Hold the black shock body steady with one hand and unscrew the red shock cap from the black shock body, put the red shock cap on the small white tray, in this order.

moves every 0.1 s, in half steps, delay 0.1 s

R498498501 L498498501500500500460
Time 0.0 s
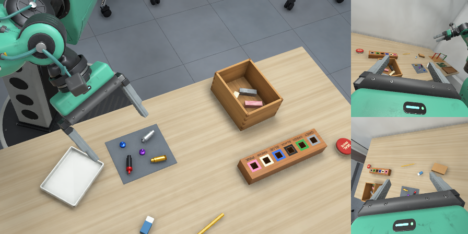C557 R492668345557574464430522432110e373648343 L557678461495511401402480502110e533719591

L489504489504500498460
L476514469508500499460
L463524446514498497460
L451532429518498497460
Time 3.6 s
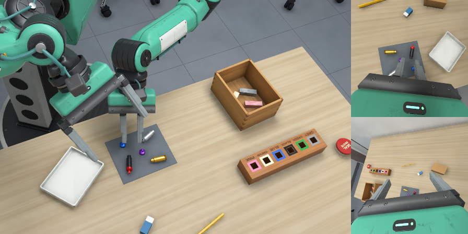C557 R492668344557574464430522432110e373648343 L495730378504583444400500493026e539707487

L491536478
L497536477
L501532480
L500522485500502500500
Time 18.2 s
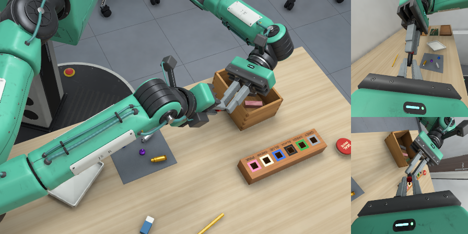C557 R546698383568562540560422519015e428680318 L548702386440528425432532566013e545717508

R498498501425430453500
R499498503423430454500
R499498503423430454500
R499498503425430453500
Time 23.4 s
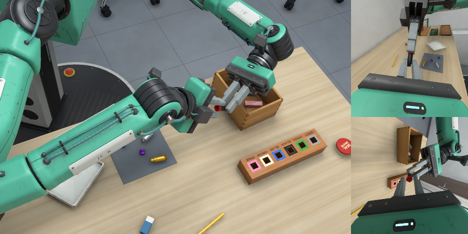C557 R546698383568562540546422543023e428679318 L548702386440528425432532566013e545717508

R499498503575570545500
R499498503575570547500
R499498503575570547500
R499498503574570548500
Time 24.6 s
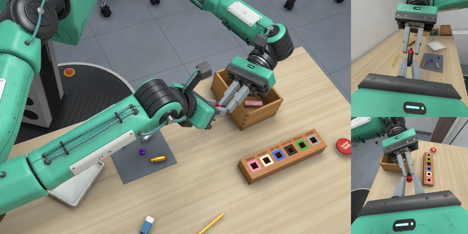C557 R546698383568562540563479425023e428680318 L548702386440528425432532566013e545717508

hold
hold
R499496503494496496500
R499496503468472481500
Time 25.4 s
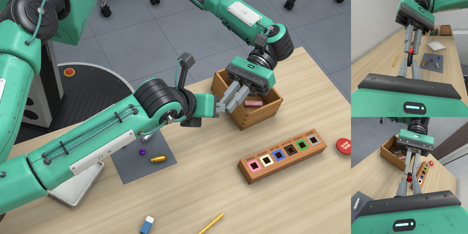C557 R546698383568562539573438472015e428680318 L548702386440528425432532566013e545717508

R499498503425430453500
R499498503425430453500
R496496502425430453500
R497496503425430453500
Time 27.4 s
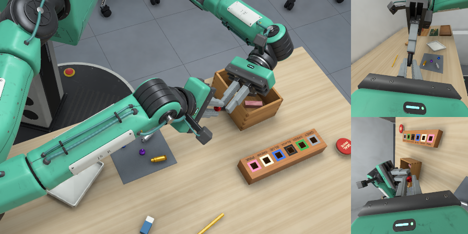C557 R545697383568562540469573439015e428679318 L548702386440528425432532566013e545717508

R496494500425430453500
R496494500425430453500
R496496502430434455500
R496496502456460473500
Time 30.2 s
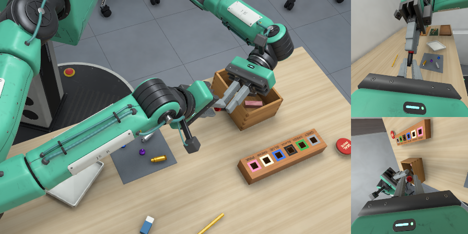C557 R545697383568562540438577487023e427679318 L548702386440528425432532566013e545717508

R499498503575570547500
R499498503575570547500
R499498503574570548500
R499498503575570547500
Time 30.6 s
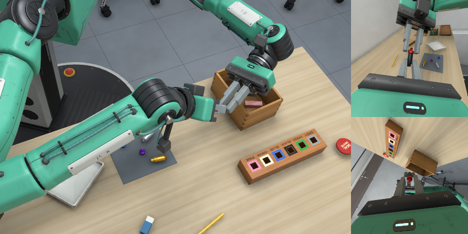C557 R545697383568562540430540558023e427679318 L548702386440528425432532566013e545717508

R499498503575570547500
R499498503575568547500
R499498503575570547500
R499498503575570547500
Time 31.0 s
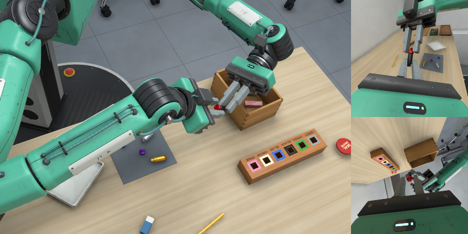C557 R545697383568562540468476592023e428680318 L548702386440528425432532566013e545717508

R499498503573570546500
R499498503575570547500
R499498503575570547500
R499498503575570547500
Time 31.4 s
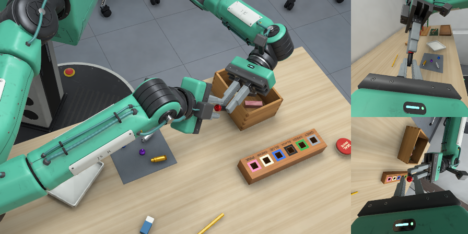C557 R546697383568562540527429565023e428680318 L548702386440528425432532566013e545717508

R499498503575570547500
R499498503573570546500e502496499
R499498503575570547500
R497498503575570545500
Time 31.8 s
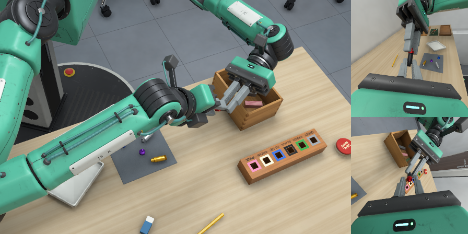C557 R546697383568562539569428496023e428680318 L548702386440528425432532566013e545717508

R497498503575572547500
R499498503575570547500
R499498503555552534500
R499498503526524515500
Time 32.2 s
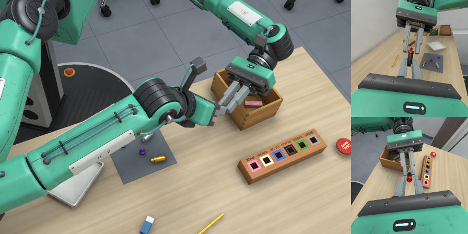C557 R546698383568562540566473430023e428679318 L548702386440528425432532566013e545716508

hold
hold
R499498503498500501477
hold
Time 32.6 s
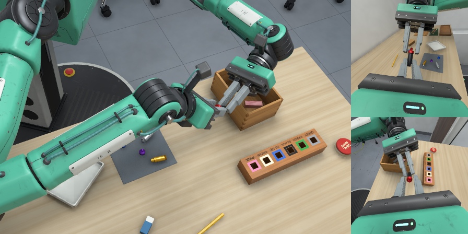C557 R546698383568562540563480425022e428679318 L548702386440528425432532566013e545716508

hold
hold
R499498503493492494500
R499498503467468477500
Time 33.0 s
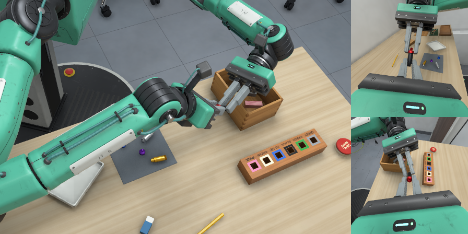C557 R546698383568562539563479425015e428680318 L548702386440528425432532566013e545716508

R499498503439444462500
R499496503427432454500
R499496503425430453500
R498498501425430453500
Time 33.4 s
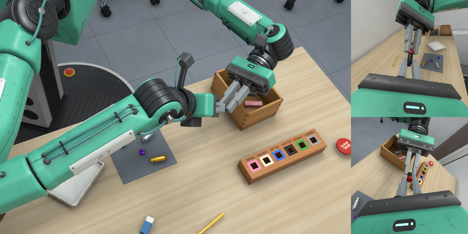C557 R546698383568562540573437473015e428680318 L548702386440528425432532566013e545716508

R497498503425430453500
R499498503425430453500
R499498503425430453500
R499498503425430453500
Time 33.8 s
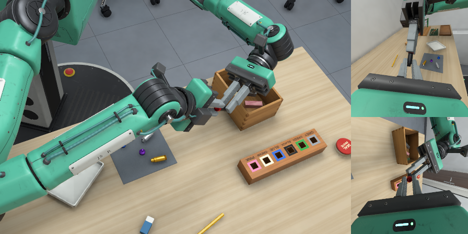C557 R546698383568562540542423547015e428680318 L548702386440528425432532566013e545716508

R497498503425430453500
R497498503425430453500
R498498501425430453500
R498498501423430454500
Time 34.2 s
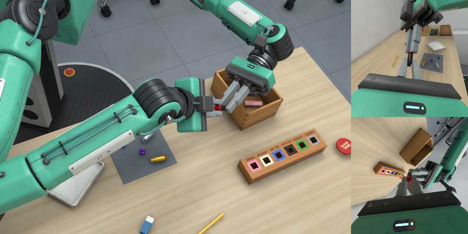C557 R546698383568561540484459590015e428680318 L548702386440528425432532566013e545716508

R499498503423430454500
R499498503425430453500
R499498503425430453500
R498498501425430453500
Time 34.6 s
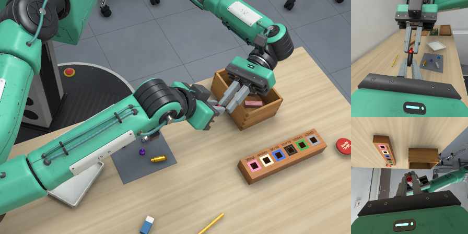C557 R546698383568562540436523573015e428680318 L548702386440528425432532566013e545716508

R496496502425430453500
R496496502425430453500e499492498
R498496501424430451500
R498496501424432451500
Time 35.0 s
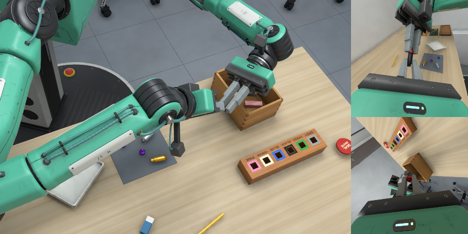C557 R545697383567562540430571508015e428679318 L548702386440528425432532566013e545717508

R496496502425432453500
R496496502425430453500
R498496501425430453500
R498496501425430453500
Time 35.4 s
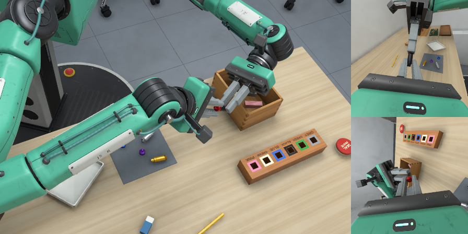C557 R545697383568562540470572438015e428679318 L548702386440528425432532566013e545717508

R496496500425430453500
R496496500426430452500
R496494500431436457500
R496494502459462474500
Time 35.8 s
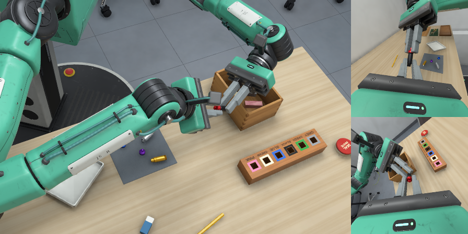C557 R545697383568562540529527408015e427679318 L548702386440528425432532566013e545717508

R496496502485486491500
R496496502
hold
R499498503500500500500
hold
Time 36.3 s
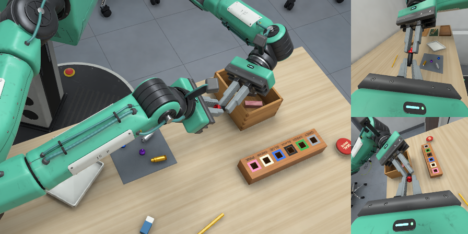C557 R545697383568562540541513410015e428679318 L548702386440528425432532566013e545717508

hold
hold
R499498503
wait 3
R496496502500500500510
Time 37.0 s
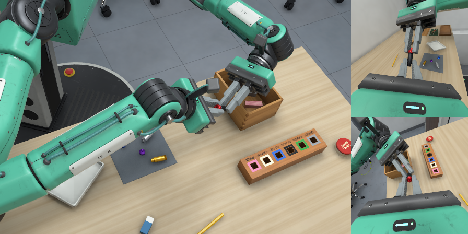C557 R546698383568562540541513410015e428680318 L548702386440528425432532566013e545717508

R496496502500500500508
hold
R499498503522522512500
R498496501552550533500
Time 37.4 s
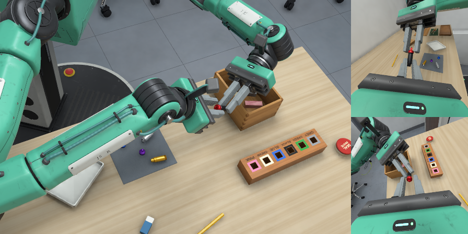C557 R545697383568562540540515409023e428679318 L548702386440528425432532566013e545717508

R496496502569566543500
R496496502575570545500
R499498503575570547500
R499498503575570547500
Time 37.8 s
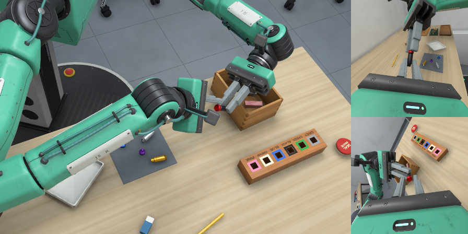C557 R545697383568562540486564425023e427679318 L548702386440528425432532566013e545717508

R499498503575570547500
R499498503575570547500
R499498503575570547500
R499498503575570547500
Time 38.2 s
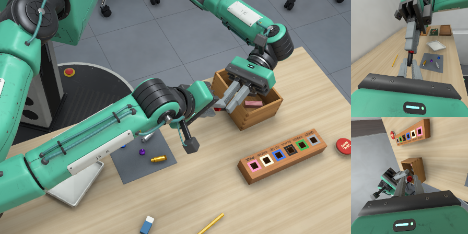C557 R545697383568562540437577489023e427679318 L548702386440528425432532566013e545717508

R499498503574570548500
R499498503574570548500
R499498503575570547500
R499500503575570547500
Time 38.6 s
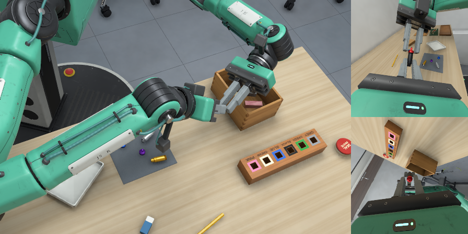C557 R545697383568562539430539559023e428680318 L548702386440528425432532566013e545717508

R499498503575570547500
R499498503575570545500
R499498503575570547500
R499498503575570547500
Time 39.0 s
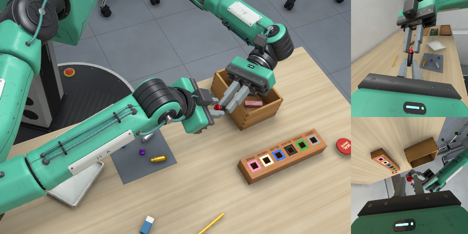C557 R545697383568562539469475592023e428680318 L548702386440528425432532566013e545717508

R499498503575570547500
R500498504575570547500
R499498503575570547500
R499498503573570546500
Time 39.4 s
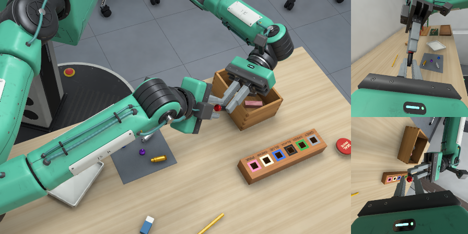C557 R546697383568562540528428564023e428680318 L548702386440528425432532566013e545717508

R499498503552550533500
R499498503523522514500
hold
hold
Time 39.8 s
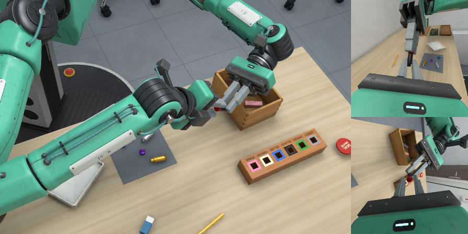C557 R546697383568562539556422526023e428680318 L548702386440528425432532566013e545717508

R497498503499498498477
hold
R499498503500500500500
hold
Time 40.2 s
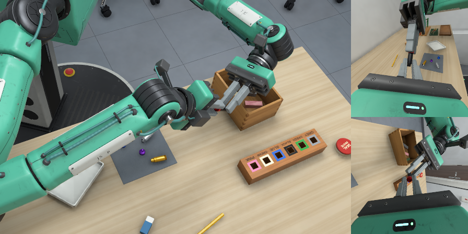C557 R545698383568562540556421527015e428680318 L548702386440528425432532566013e545717508

hold
R499498503477480486500e502494499
R497498503448452467500
R497496503430434455500
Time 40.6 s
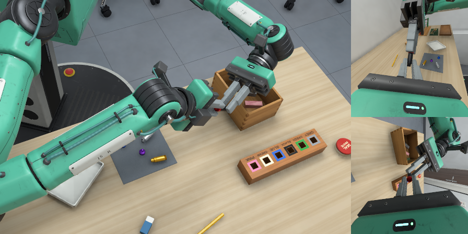C557 R546697383568562539547422541015e428680318 L548702386440528425432532566013e545717508

R499498503425430453500
R499498503423430454500
R499498503423430454500
R499498503425430453500
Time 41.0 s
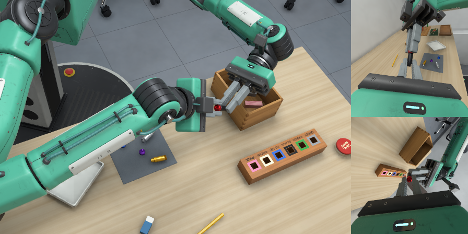C557 R546697383568562539491454588015e428679318 L548702386440528425432532566013e545717508

R498498501425430453500
R498498501425430453500
R499498503423430454500
R499498503425430453500
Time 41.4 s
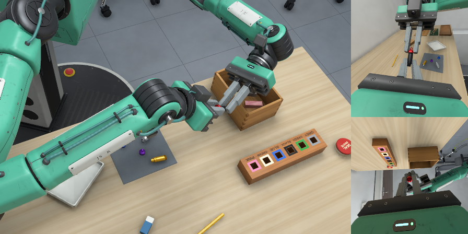C557 R546697383568562540439516578015e428679318 L548702386440528425432532566013e545717508

R498498501425430453500
R496498502425430453500
R496496502425430453500
R498496501425430453500
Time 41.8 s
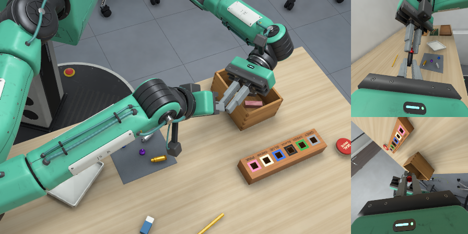C557 R545697383568562540428568516015e428680318 L548702386440528425432532566013e545717508

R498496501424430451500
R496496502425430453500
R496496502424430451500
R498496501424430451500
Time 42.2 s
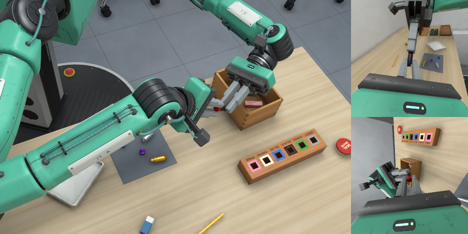C557 R545697383568562540464575444015e427680318 L548702386440528425432532566013e545717508

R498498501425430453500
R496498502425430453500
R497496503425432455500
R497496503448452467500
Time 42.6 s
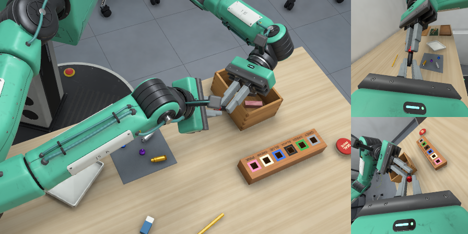C557 R545697383568562540524532408015e427679318 L548702386440528425432532566013e545717508

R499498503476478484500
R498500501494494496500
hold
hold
